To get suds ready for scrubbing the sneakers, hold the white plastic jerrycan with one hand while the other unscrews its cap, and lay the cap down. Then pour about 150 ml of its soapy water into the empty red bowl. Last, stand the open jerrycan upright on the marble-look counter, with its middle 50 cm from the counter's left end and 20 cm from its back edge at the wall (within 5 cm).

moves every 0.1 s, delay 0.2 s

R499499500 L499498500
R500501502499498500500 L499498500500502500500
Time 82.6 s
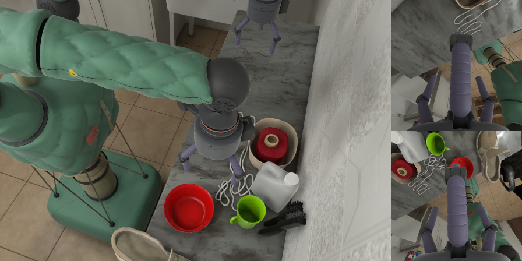C557 R509642321500600500469500405102e423566328 L544651425500600500468500405102e464570454

R501505505496495500500 L499498499500506500500
R504512512492490500500 L498497498500513500500
R507520519488485500500 L498497497500521500500
R510526525484480501500 L498496496500528500500
R513531529481476501500 L498496495500532500500
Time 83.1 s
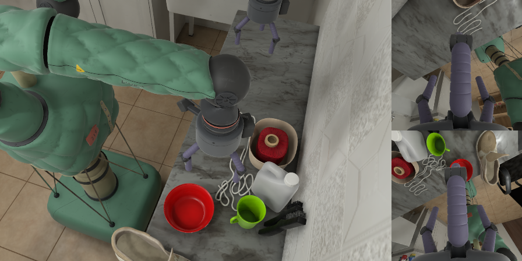C557 R511646324500600493478493403102e425567331 L544651425500600500457500410102e464570454

R514533531479474501500 L498495495500534500500
R515534532478473500500 L498495495500535500500
R514534533478473500500 L498494495500535499500
R515534533478473500500 L498495494500536499500
R515534533478473501500 L498495494500536500500
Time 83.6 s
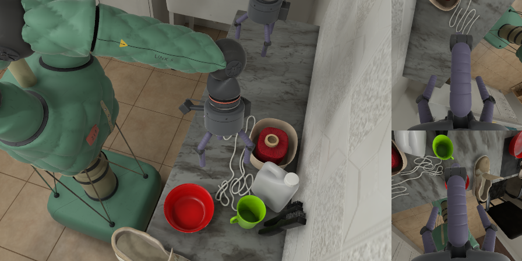C557 R518662338508592462518461410102e433571343 L544649422500600500416500446102e464569453

R515534532478473501500 L498495494500536500497
R516534533479473501500 L498495494500535500500
R516533533479473500500 L498495494500535500494
R516533533479473500500 L498495494500535500500
R516533532479474500500 L498495494500535500491
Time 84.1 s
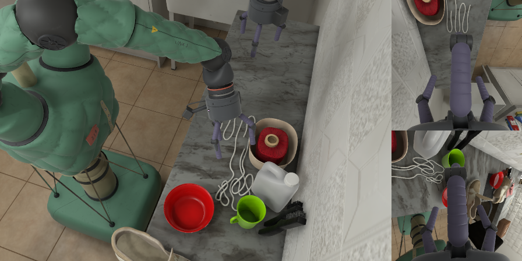C557 R524676351524579443547439436102e442580357 L544648420500600500400500490102e463569452

R516534526480475500500 L498494494500535500500
R517534518481477500500 L498494494500535500497
R518535504483479500500 L498494494500536500500
R520535492486482500500 L498495494500536500500
R520534483488484500500 L498495494500534500497
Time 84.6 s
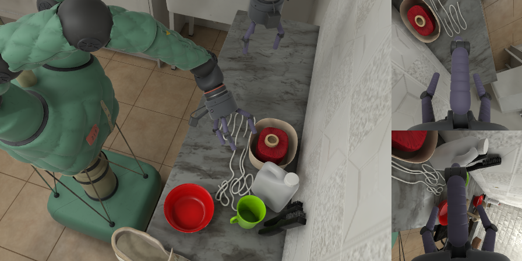C557 R532691362545561435564427476102e449593368 L544647418500600500409500541089e464569451

R519532480490486500500 L498495494500532500500
R515526481491489500500 L498496495500527500500
R511519485494492500500 L498496497500521499500
R506511490496495499500 L498497498500513499500
R503504494
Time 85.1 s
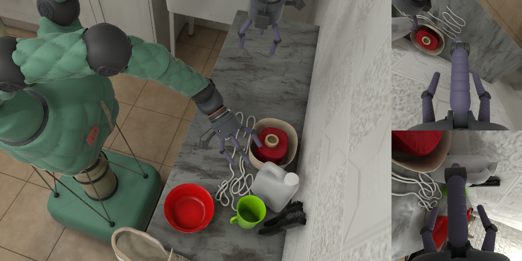C557 R540704355558551437567425501102e454606365 L544645416500600500437500578086e463569450

hold
R499498498500500500500
hold
hold
hold
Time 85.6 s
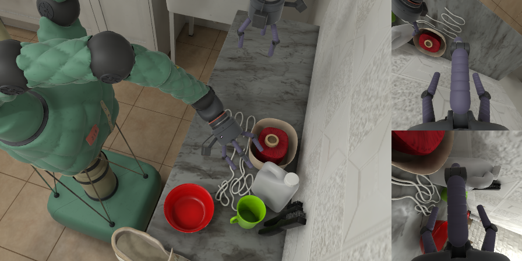C557 R541706354559550437566425503102e455608364 L543645416500600500440500580086e463569450

hold
L498498499
R498497499 L497497499
hold
L497497499
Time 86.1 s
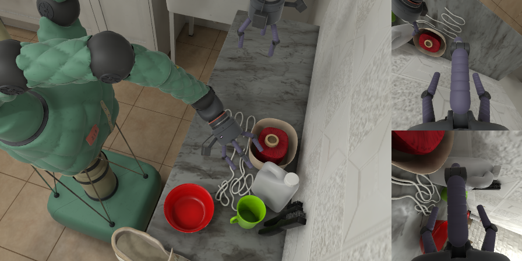C557 R540705354559550437566425503102e455608364 L543645416500600500440500580086e463569450

hold
R499498499
hold
hold
R501500498
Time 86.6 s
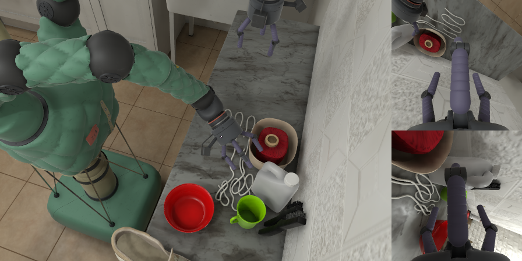C557 R540705354559550437566425503102e455608363 L543645416500600500440500580086e463568450

R504503495
R508507491
R512509487500499499500
R515511483
R516513482
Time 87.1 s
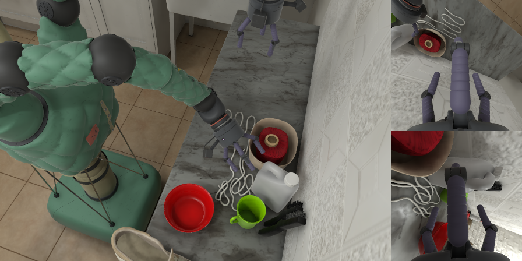C557 R543707351559550437566425503102e456610362 L543645416500600500440500580086e463568450

R516512482
R515513482
R514510483
R512510485
R511509487
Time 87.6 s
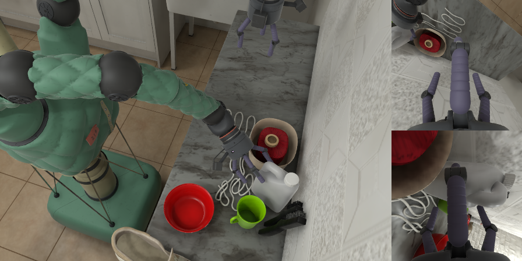C557 R550713344560550437566425503102e459619358 L543645416500600500440500580086e463568450

R510507488
R508506489
R506504492
hold
hold
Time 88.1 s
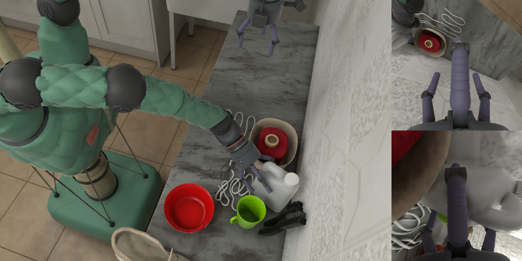C557 R555717339560550437566425503102e460624356 L543645416500600500440500580086e463568450

hold
R499499499500500500460
R499499499500500500460
R499498499500500500460
hold
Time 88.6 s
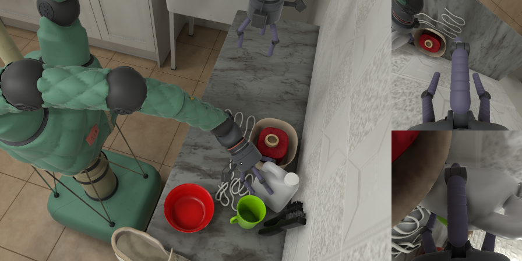C557 R555718339560550437566425503102e460625356 L543645416500600500440500580086e463568450

R498498500500500500460
R498498500500500500460
R498499500500500500460
R499499500500500500460
hold
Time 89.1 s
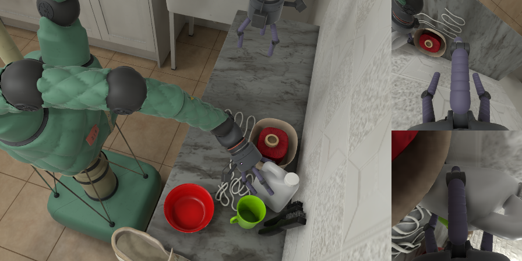C557 R555717339560550437566425503092e460625356 L543645416500600500440500580086e463568450

hold
hold
hold
hold
hold
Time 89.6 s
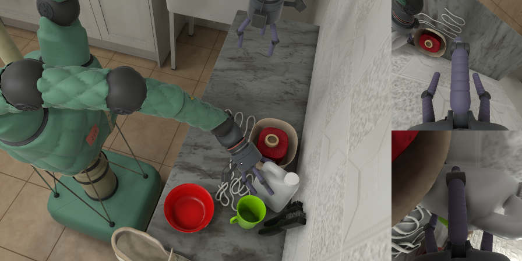C557 R555717339560550437566425503092e460625356 L543645416500600500440500580086e463568450

hold
hold
hold
hold
hold
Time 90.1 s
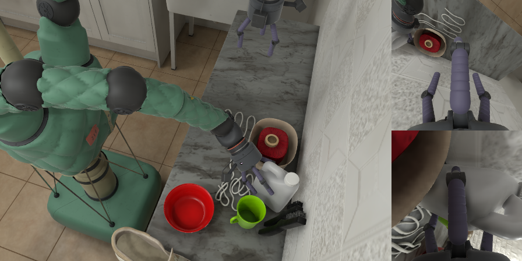C557 R555717339560550437566425503092e460625356 L543645416500600500440500580086e463568450

hold
hold
hold
hold
hold
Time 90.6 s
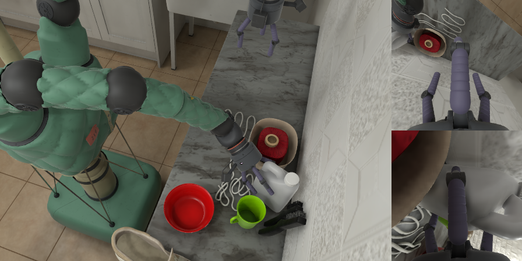C557 R555717339560550437566425503092e460625356 L543645416500600500440500580086e463568450

hold
hold
hold
hold
hold
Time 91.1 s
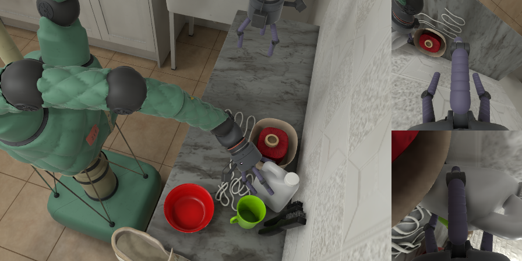C557 R555717339560550437566425503092e460625356 L543645416500600500440500580086e463568450

hold
hold
hold
hold
hold
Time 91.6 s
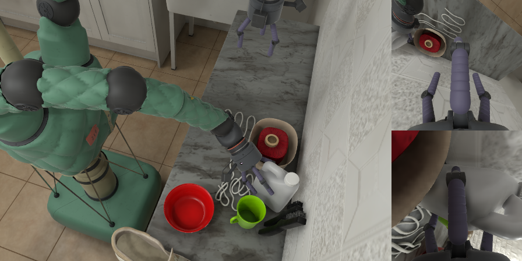C557 R555717339560550437566425503092e460625356 L543645416500600500440500580086e463568450

hold
hold
hold
hold
hold
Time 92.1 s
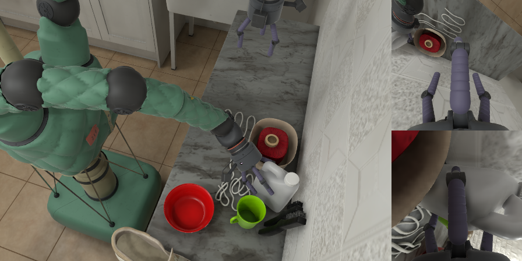C557 R555717339560550437566425503092e460625356 L543645416500600500440500580086e463568450

hold
hold
hold
R498499499
hold
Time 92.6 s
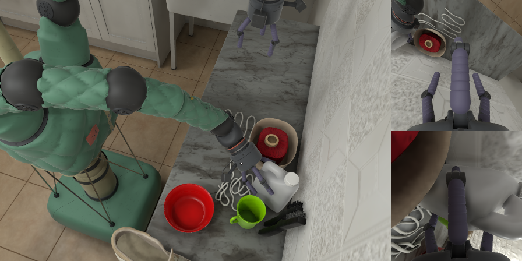C557 R555717339560550437566425503092e460625356 L543645416500600500440500580086e463568450

hold
hold
hold
hold
hold
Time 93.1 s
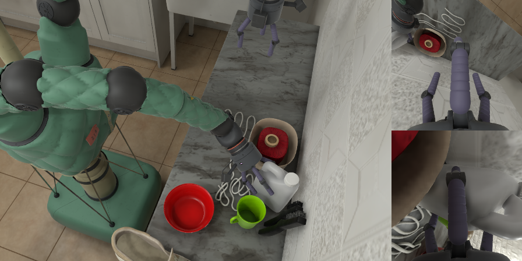C557 R555717339560550437566425503092e460625356 L543645416500600500440500580086e463568450

hold
hold
hold
hold
hold
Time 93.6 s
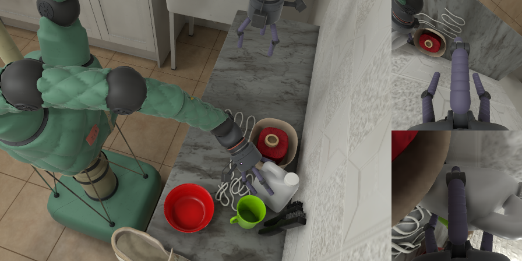C557 R555717339560550437566425503092e460625356 L543645416500600500440500580086e463568450

R498494500 L498498496500503500500
R498487501 L496499492500506500495
R497474502 L494500486500511500500
R496461504 L492501480500516500491
R491450508 L490501476500520500500
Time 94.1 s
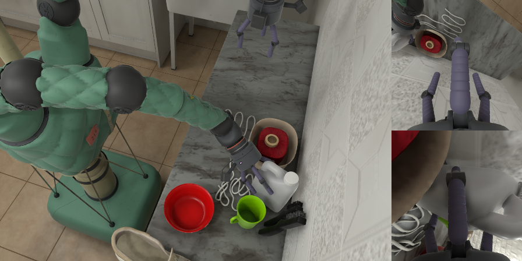C557 R555713339560550437566425503091e460622356 L542645413500600500446500584086e463568449

R486446513500500499500 L489501472500522500491
R478449519500497499500 L489501471500524500500
R470456526500495499500 L489502470500524500496
R460469532500490499500 L489502470500524500500
R454479537500487499500 L489503470500524500496
